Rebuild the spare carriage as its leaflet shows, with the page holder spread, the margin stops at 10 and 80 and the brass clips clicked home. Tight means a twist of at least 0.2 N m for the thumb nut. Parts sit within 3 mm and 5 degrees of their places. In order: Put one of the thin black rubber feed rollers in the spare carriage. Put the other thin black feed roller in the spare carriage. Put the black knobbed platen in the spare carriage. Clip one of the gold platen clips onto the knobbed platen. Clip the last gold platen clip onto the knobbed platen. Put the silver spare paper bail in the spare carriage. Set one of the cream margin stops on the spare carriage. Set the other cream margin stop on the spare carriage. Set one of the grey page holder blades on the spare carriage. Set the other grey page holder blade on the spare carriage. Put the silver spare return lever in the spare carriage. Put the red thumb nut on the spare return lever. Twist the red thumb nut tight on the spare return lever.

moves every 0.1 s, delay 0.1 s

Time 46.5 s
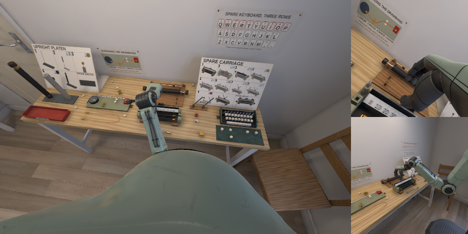C557 R470660395503597526512474596042t519526649i531586650m509587650r487548579e492658281

R518503544497500501500
R518507543498500501500
R518512542498500500500
R515516536498500500500
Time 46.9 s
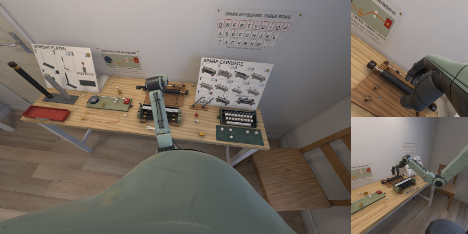C557 R479663417502598520512480597042t519526649i531587650m509587650r487548580e493648301

R511516528499500500500
R506510515
R502503504
hold
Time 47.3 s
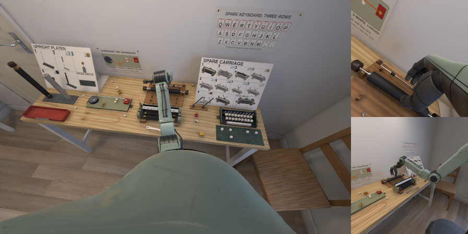C557 R483668427502599517512483598042t519526649i531587650m509587650r487548580e494645306

hold
hold
hold
R500501500
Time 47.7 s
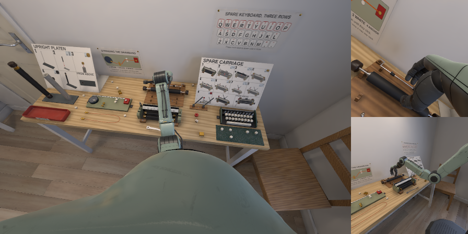C557 R483668427502598518512482598042t519526649i531587650m509587650r487548580e494645306

hold
hold
hold
R500514500499501500500
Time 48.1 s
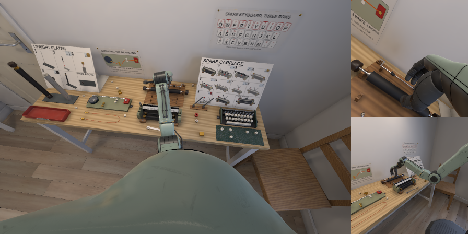C557 R483668427502598518512482598042t519526649i531587650m509587650r487548580e494645306

R500527500
R500527500500501501500
R500519501
R500510500
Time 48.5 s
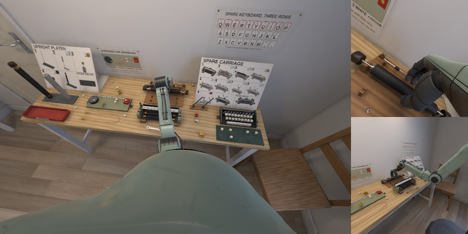C557 R483679427502599517514483598042t519526649i531587650m509587650r487548580e495646304

hold
hold
Rt500502500i500498500m500498500
Rt500506500i500495500m500495500
Ri500495500
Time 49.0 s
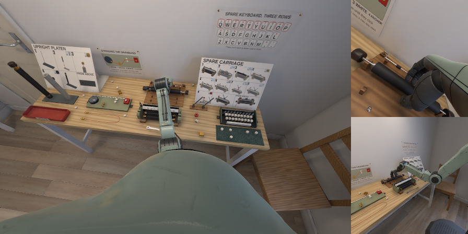C557 R483679427502599517514483598040t519527649i531586650m508586650r487548580e495647304

Rt500505500i500495500m500495500
Rt500504500i500495500m500495500
Rt500504500i500495500m500495500
Rt500499500i500494500m500495500
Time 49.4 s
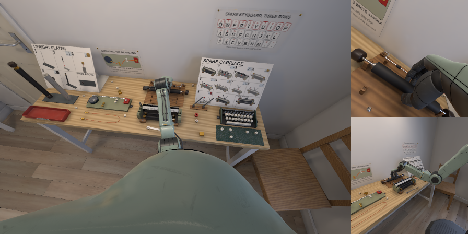C557 R483679427502599517514483598029t520532649i531580650m509580650r487548580e495647304

Rt500506499i499497499m500497499
Rt501518495i498492498m499492497r500500497
Rt503530490i498488496m499488495r500500496
Rt503532488i498486495m499487494
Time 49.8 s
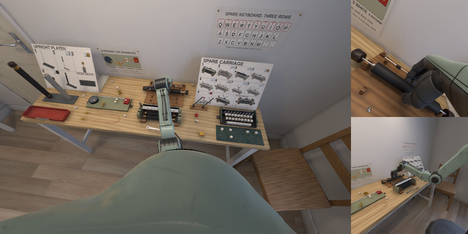C557 R483680427502599517514483598024t519534648i530577650m508578650r487549577e495647304

Rt504531489i498484495m499485494r500500497
Rr500500497
Rr500500497
Rr500501497
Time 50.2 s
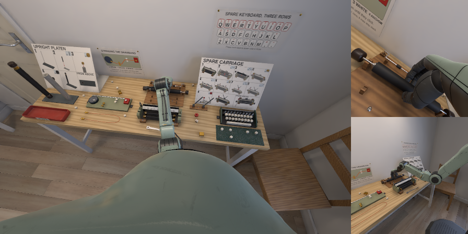C557 R483680427502599517514483598022t519536648i530576650m508577649r487549574e495647304

Rr500501497
hold
R501498500t503530489r500501497
hold
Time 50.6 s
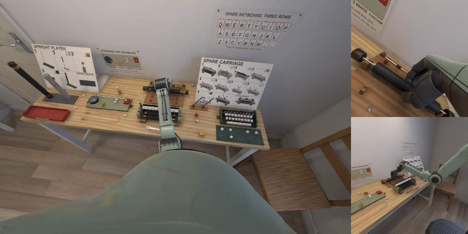C557 R483680427502599517514483598022t519536648i530576650m508576649r487550570e495647304

hold
R500498499r500501498
hold
hold
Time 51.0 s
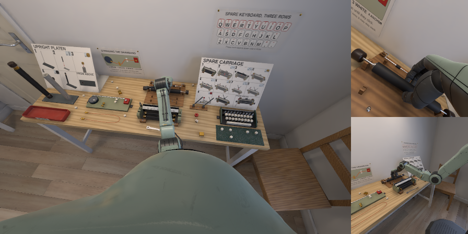C557 R483679427502599517514483598022t519536648i530576650m508577649r486551568e495647303

R500484500
R500468500
R500455499
R499452494
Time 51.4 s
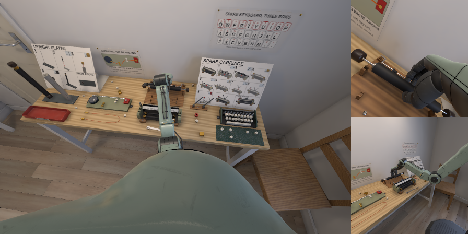C557 R483668426502598517514483597022t519536648i530576650m508577649r486551567e494645306

R497459479
R495473463500500500500
R494487453
R493495449500499499500
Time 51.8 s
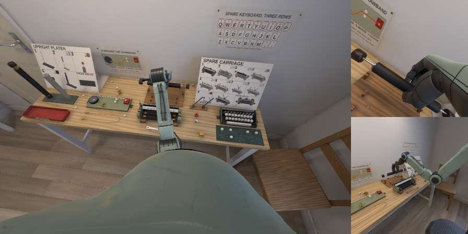C557 R482655415502598519514481597022t519536648i530576650m508577649r486551567e494647303

R493500448500499499500
R494501448500500500500
R493501447500500500500
R493501447500500500500
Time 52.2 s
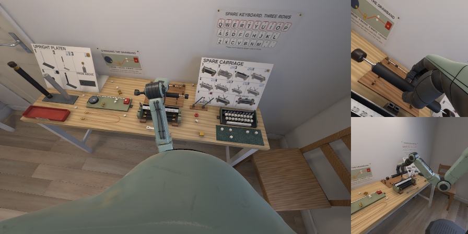C557 R478655389502598521513479597022t519536648i530576650m508577649r486551567e494658281

R493507449500500500500
R494515454
R496526469
R498531484
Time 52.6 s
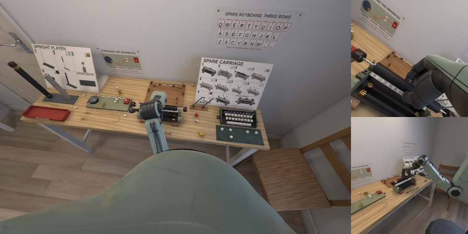C557 R476661371502598522513478597022t519536648i530576650m508577649r486551567e497663263

R499521494
R500506498
R500500499
hold
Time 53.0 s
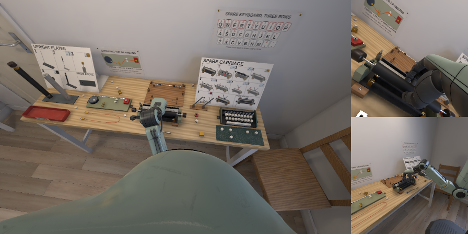C557 R476667369502598521513479597022t519536648i530576650m508576649r486551567e499664258

hold
hold
hold
R500500500
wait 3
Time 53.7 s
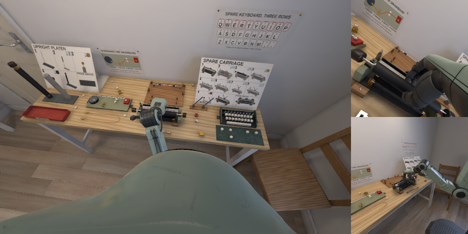C557 R476667369502598520513479597022t519536648i530576650m508576649r486551567e499664258

R501504499501499501500
R501510499501499502500
R501512499
R501511500t502523493i499489497m500490496
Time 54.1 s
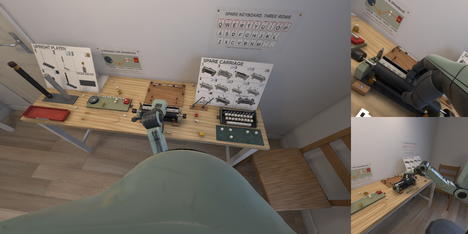C557 R476670369500598521513479597022t519536648i530576650m508577649r486551567e500664256

R500509499500499500500t501507498i500496499m500496499
R500504499t500499500i500500499m500500501
Rt500499500i499500500m499500500
Rt500499500i499500500m500500499
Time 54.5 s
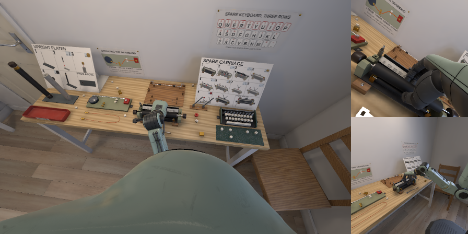C557 R476672369500598522512478597026t519534648i531579650m508578650r486551567e500664255

Rt500499500m500500499
Rt500497500i500502500m500502500
Rt500494500i500505499m500506500r500499504
Ri500506499m500507500r500498507
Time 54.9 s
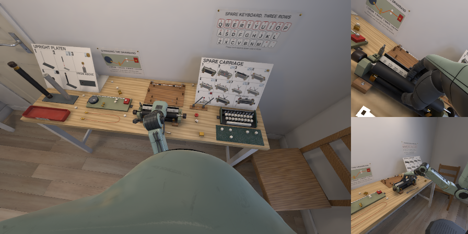C557 R476673369500598522512479597031t519531648i530581650m508581650r486551568e500664254

Ri500504500m500504500r500498509
Ri500501500m500501500r500499507
Rr500499505
Rr500500503
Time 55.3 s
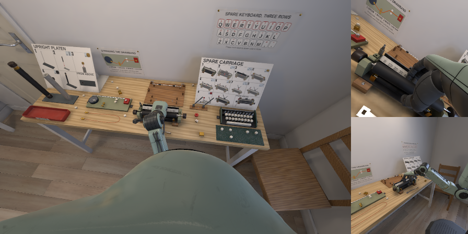C557 R476673369500598522512479597038t519528648i530585650m508585650r487549577e500664254

hold
Rr500500501
R500498500m500499500
R500489498
R502479495
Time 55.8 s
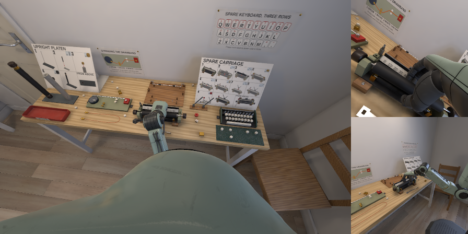C557 R476672369500598522512479597038t519528648i530584650m508584650r487548579e500664255

R510477492499501500500t501502500
R520481490498502500500t501507499i500497500m500497499r500500498
R532485487497503500500t500500501i500501500m501500500r500500501
R541489485496503500500t500504500i500498500m500497500r500500499
